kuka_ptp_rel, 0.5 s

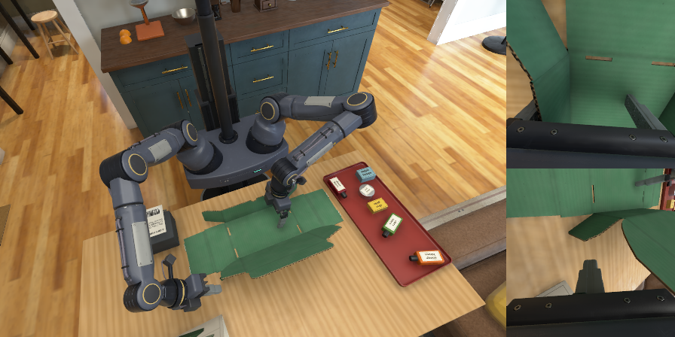R joints 17 52 4 58 18 77 -19, 602 -228 80, 0 66 -75, 0 75 66, 0. L joints 24 59 61 114 -72 63 -14, 398 41 15, 2 -18 -98, 100 0 2, 110. Torso joints 427. Base. Camera 849 -153 901, -60 17 -78, 35 93 -6

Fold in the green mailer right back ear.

R: PTP_REL {A1 -1.02, A2 1.00, A3 -0.32, A4 0.25, A5 -0.62, A6 -1.55, A7 0.44}
R: GRIP(0.2)
L: PTP_REL {A1 0.03, A2 0.00, A3 -0.05, A4 0.07, A5 -0.04, A6 -0.06, A7 0.03}
L: GRIP(110.0)
